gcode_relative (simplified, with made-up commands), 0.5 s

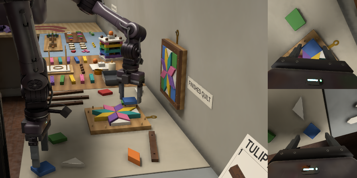R 95 -338 56, 0 0 -100, -24 -97 0, 90. L 459 73 63, 0 1 -100, 71 -70 0, 76. Base. Camera 151 -1359 600, 21 92 -32, 98 -22 1

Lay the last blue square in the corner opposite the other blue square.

T1 G91 G1 X-0.3 Y2.2 Z-4.4
T2 G91 G1 X0.0 Y1.8 Z-2.7 A0.0 B0.0 C0.0 S70.0
